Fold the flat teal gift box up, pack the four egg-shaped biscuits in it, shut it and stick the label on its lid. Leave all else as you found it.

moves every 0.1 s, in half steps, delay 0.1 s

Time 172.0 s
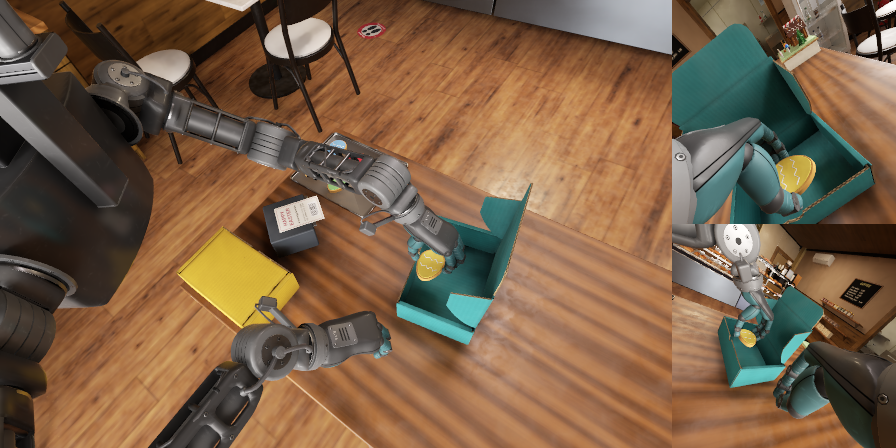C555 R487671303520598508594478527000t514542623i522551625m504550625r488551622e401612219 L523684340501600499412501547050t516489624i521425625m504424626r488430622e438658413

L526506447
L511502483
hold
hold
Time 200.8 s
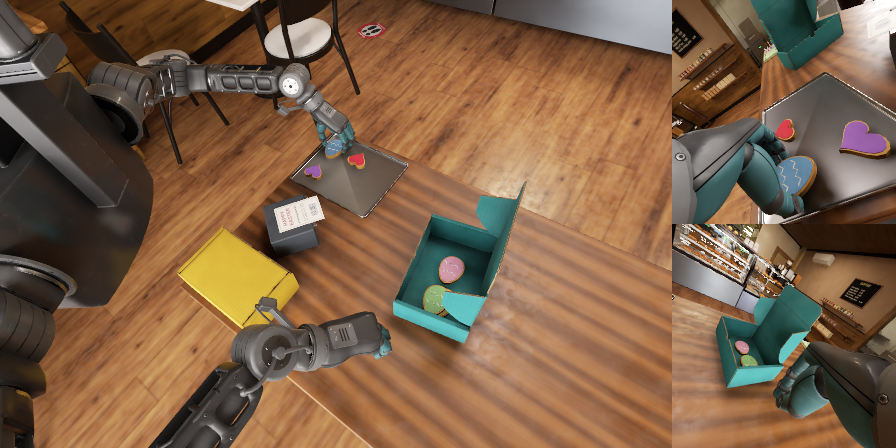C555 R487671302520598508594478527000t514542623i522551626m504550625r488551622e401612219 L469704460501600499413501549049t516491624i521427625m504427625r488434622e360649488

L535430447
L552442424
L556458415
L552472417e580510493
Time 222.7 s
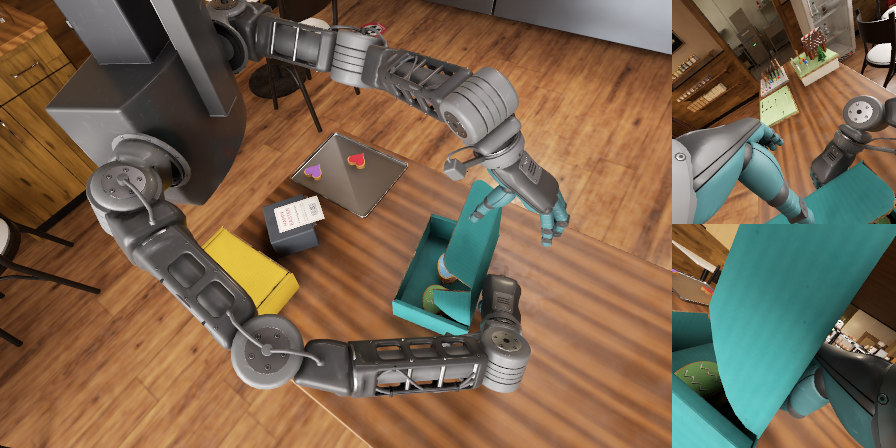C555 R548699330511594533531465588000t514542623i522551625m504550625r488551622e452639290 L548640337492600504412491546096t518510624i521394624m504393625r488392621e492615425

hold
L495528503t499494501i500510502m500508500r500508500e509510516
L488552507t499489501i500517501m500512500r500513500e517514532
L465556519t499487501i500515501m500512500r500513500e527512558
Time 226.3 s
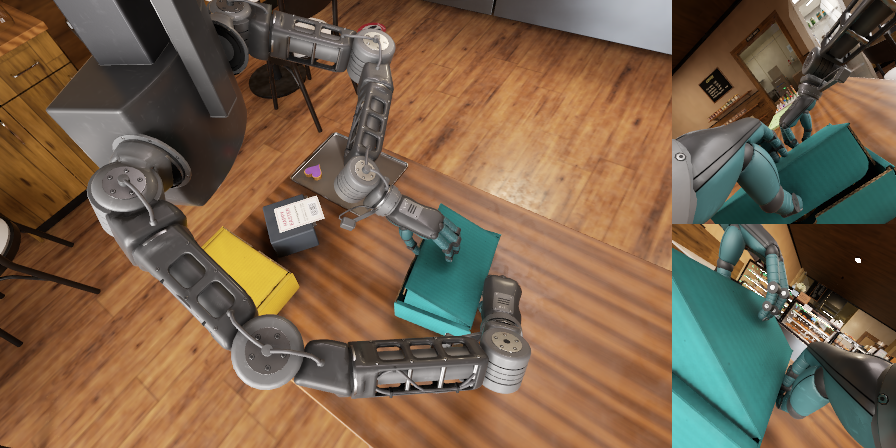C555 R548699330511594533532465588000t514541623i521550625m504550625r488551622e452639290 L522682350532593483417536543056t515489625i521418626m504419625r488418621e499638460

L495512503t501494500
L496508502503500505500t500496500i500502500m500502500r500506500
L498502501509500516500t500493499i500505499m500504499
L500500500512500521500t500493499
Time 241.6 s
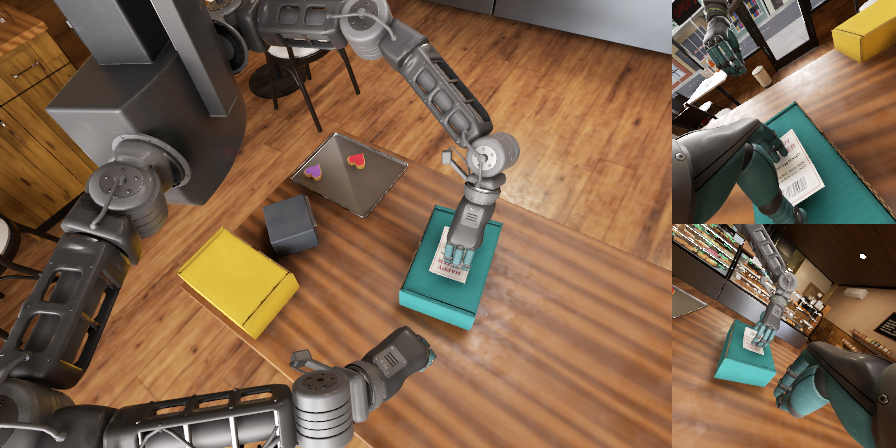C555 R502670295521597515577474558000t514542623i522551626m504550625r488551622e387612264 L537688357506599512544487589079t516511621i522416625m505417625r488415622e499608440

Lt499487503i499490500m499489501
L495510496t499485503m499489501
L494496497i499491499
L493482495m500491500e499494507
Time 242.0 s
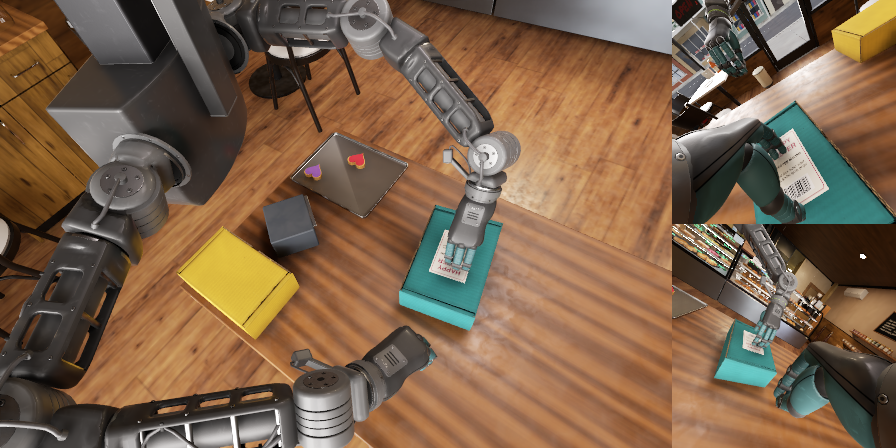C555 R502670295521597515577474558000t514542623i522551626m504550625r488551622e387612264 L537687357506599512544487589073t515496624i521407625m503409625r488411622e499608440

L489482481i500501500m500495500e496504497
L488496470t500499500i501505501m501504500e494518485
Re500500500 L488518474i501505501m500506500e495530487
L496530489499498498500i500504500m500506500e499530494
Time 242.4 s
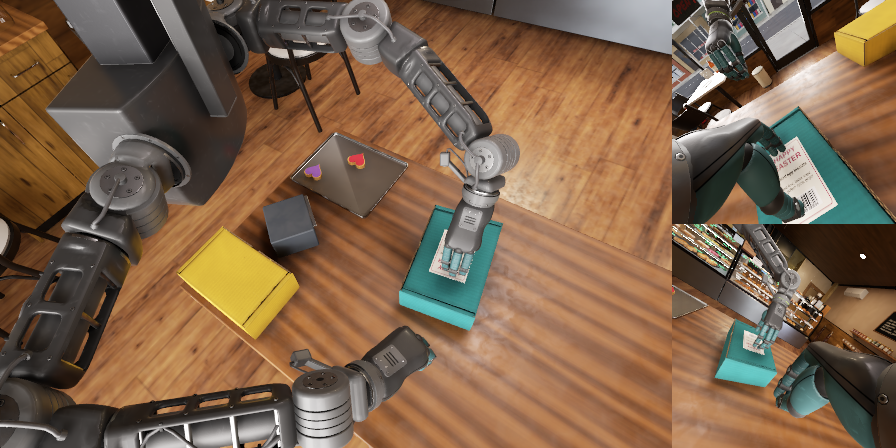C555 R502670295521597515577474558000t514542623i522551626m504550625r488551622e387611264 L534686352506599512544486589071t515495624i521410626m504408625r488411622e498611438

L500526500m500503500e501522502
L502512508502500499500e501508502
Re500498500 L501496506e502504504
L503480510e504500511
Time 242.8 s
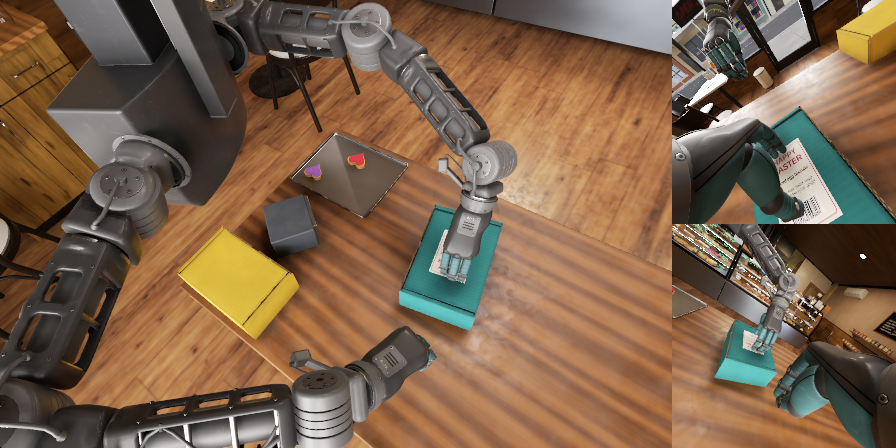C555 R502670295521597515577474558000t514542623i522551626m504550625r488551622e387612264 L534687352506599511544487589069t515495624i521411625m504411625r488411622e499613439

L511480524m500501501
L520490541
L527498549
L524506548
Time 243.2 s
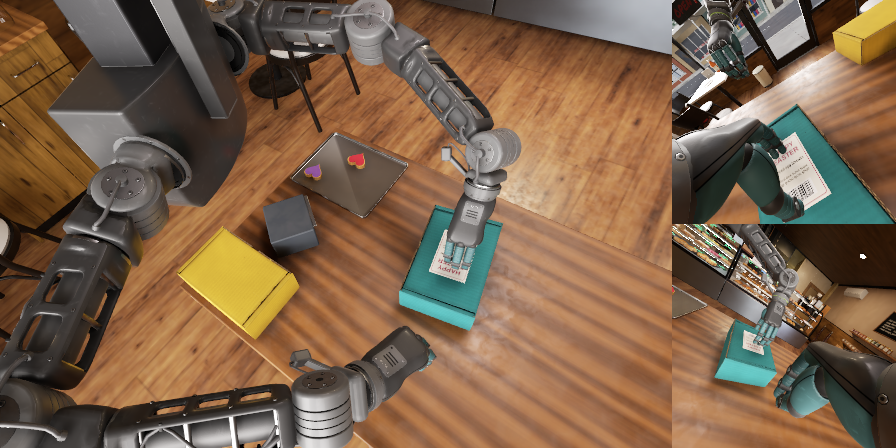C555 R502670295521597515577474558000t514542623i522551626m504550625r488551622e387613264 L538685359506599512544486589068t515495624i521412625m504412626r488411622e501612445

L515518531
L504530511
L500524500
L500512500
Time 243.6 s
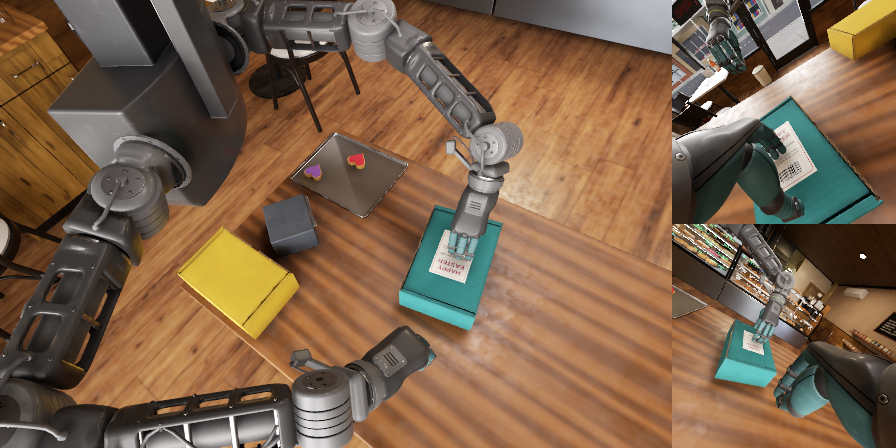C555 R502670295521597515577474558000t514542623i522551626m504550625r488551622e387613264 L540688362506599511544487589066t515495624i521413625m505414625r488411622e501614448

L500496504i500499500m499496501
L501480506i500499500
L511480524m499497500
L519494540m500500499
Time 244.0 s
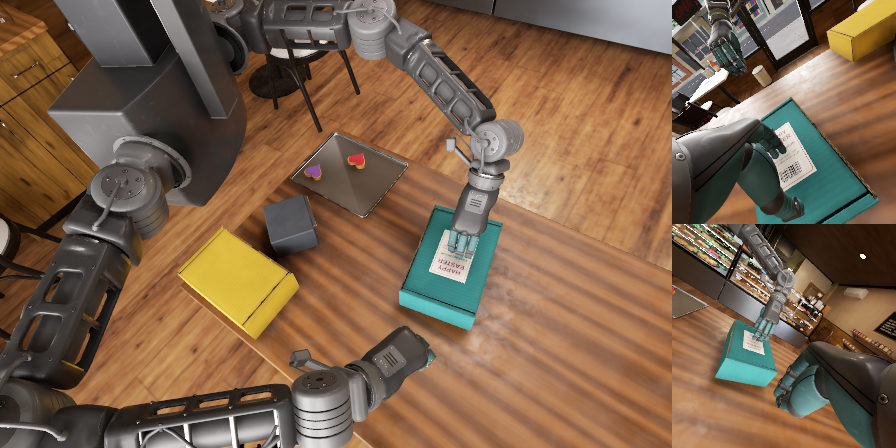C555 R502670295521597515577474558000t514542623i522551626m504550625r488551622e387613264 L540685365506599512544486589069t515495624i521412625m504410626r488411622e502612449

L516518534m500501500
L505532513
L500524500
L500512500
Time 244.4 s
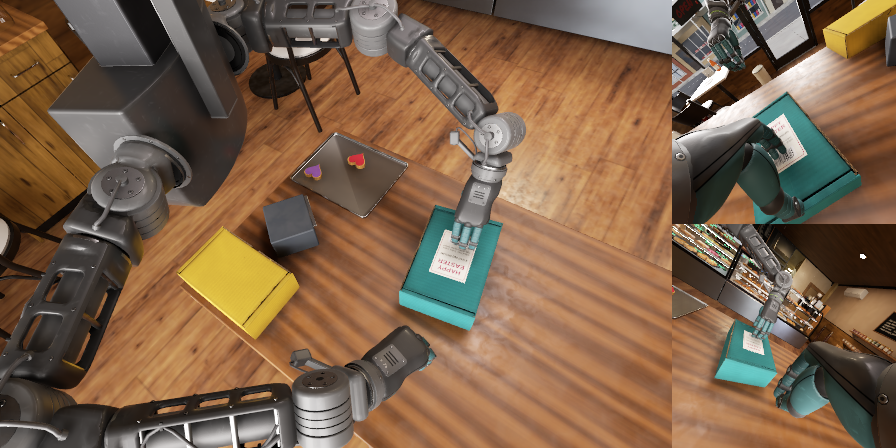C555 R502670295521597515577474558000t514542623i522551626m504550625r488551622e387613264 L543688369506599511544487589066t515495624i521413625m504414624r488411622e502614452

L499496503m499497501
L499478503m499497501
L500478500
L502486499
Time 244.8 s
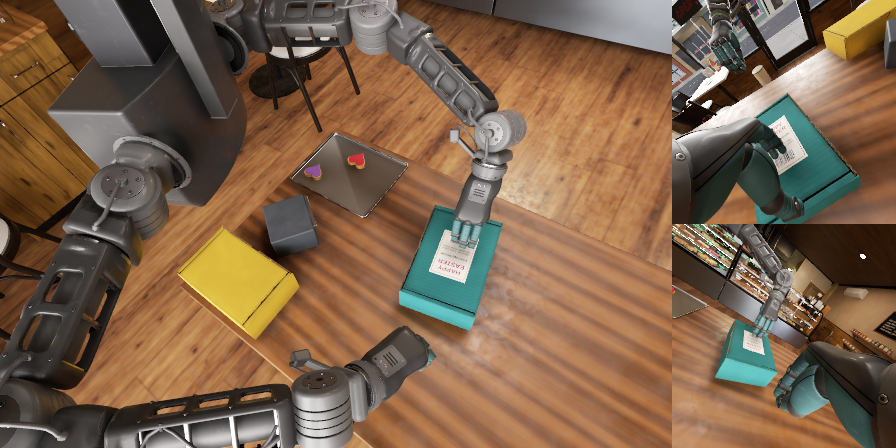C555 R502670295521597515577474558000t514542623i522551626m504550625r488551622e387613264 L543685369506599512544486589068t515495624i521412625m504411625r488411622e502612453

hold
hold
Rm499500500 L498470522t500506500i500494500m500495500r500494500
Rt500489503i501511503m499513504r499513503 L497438545t500517499i500486500m500483500r500482500
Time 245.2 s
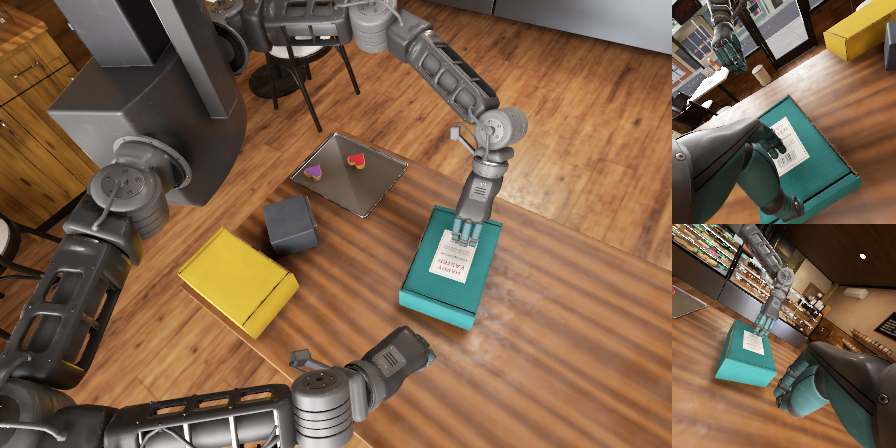C555 R502670295521597515577474558000t514542623i522551626m504550625r488551622e387613264 L542683370506599513544486589071t515496624i521410625m504410626r488410622e503610454

Rt500465504i503535504m499534505r499534504 L499426564t500516499i500487500
Rt501450499i500549499m500552500r499546501 L495434571r500490499
Rt501459496i498536497m501540497r501535498 L492438573t500503499i500496499
Ri497524495 L492440573
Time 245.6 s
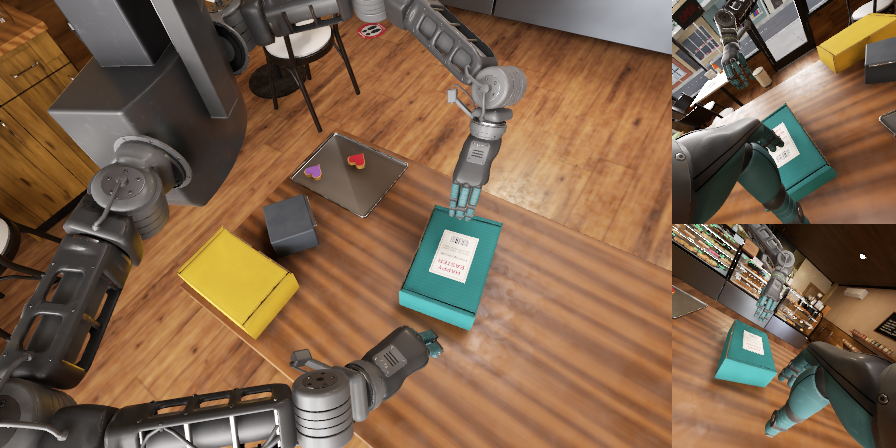C555 R502670295521597515577474558085t515496625i522594628m503599628r486596625e387613264 L542668385506599512544486589096t515512623i521396625m503394625r488393622e503601471

Rm501508498r501511497 L495440574
Ri500506498m500503499 L496444568
L498464542
L500488516
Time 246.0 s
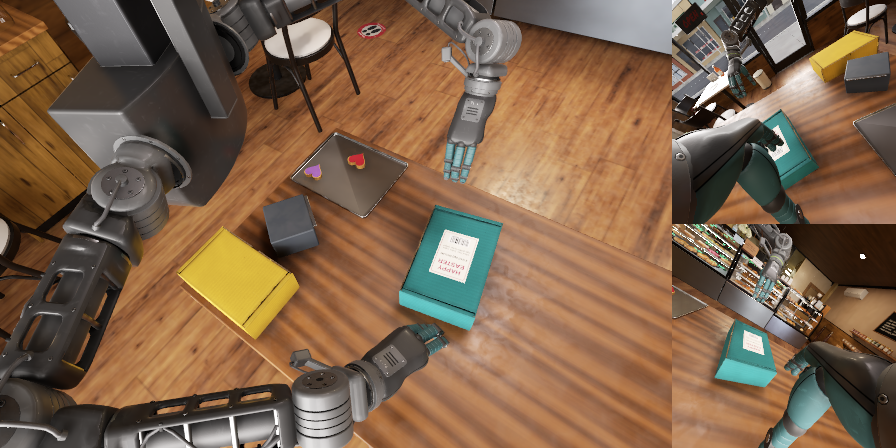C555 R502670295521597515577474558096t515488623i521605624m504606625r487606622e387613264 L541657398506599512544486589096t515512623i521394624m503394625r488393622e500595483

L498500501
hold
hold
hold
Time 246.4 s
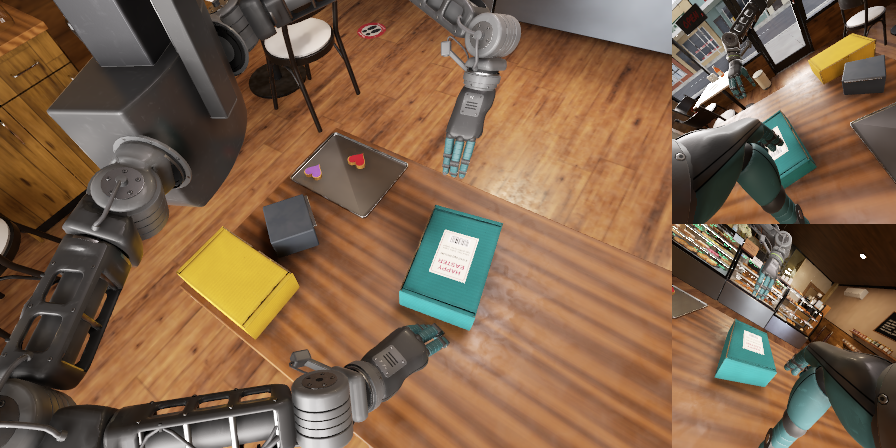C555 R502670295521597515577474558096t515488623i521605624m504606625r487606622e387613264 L541657398506599512544486589096t515512623i521394624m503394625r488393622e500595484

hold
hold
hold
hold
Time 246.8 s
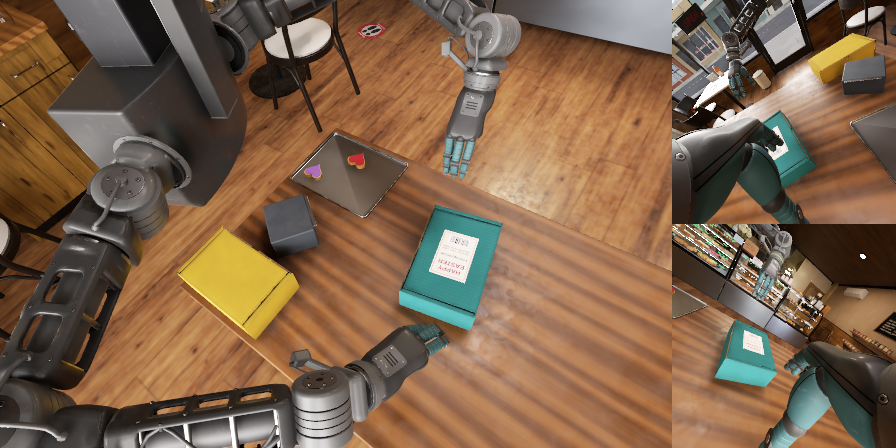C555 R502670295521597515577474558096t515488623i521605624m504606625r487606622e387613264 L541657398506599513544486589096t515512623i521394624m503394625r488393622e500595484

hold
hold
hold
hold
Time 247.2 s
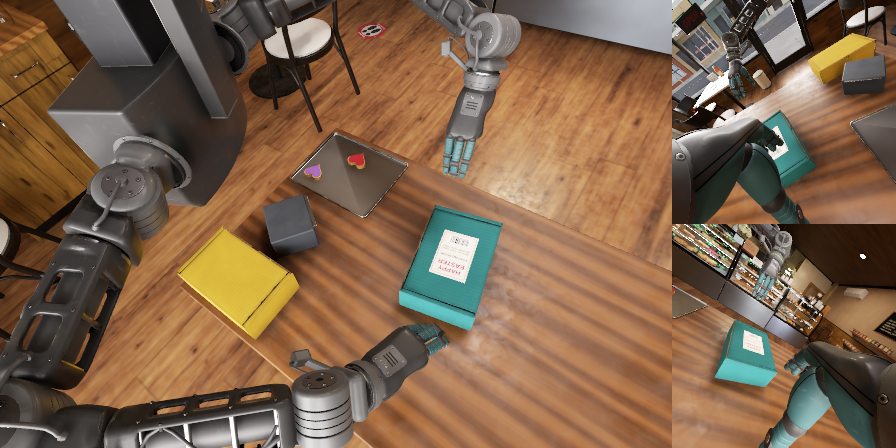C555 R502670295521597515577474558096t515488623i521605624m504606625r487606622e387613264 L541657398506599512544486589096t515512623i521394624m503394625r488393622e500595483

done
